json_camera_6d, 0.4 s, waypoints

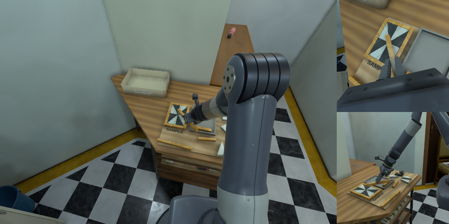R 104 31 846, -26 16 95, 87 -39 30, 14. Base. Camera 750, 0 -65 -76
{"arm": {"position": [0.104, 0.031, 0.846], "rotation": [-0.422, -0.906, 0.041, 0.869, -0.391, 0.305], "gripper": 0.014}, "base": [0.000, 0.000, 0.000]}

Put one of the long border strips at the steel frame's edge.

{"arm": {"position": [0.140, 0.007, 0.874], "rotation": [-0.070, -0.995, 0.073, 0.997, -0.067, 0.040], "gripper": 0.006}, "base": [0.000, 0.000, 0.000]}
